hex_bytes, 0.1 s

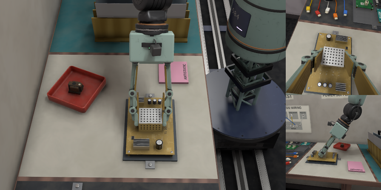R 23 881 685, -1 82 -57, -100 0 1, 64. Base. Camera 941, 0 75 66, 100 0 0

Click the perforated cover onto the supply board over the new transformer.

7FA801804800800800B35800800800
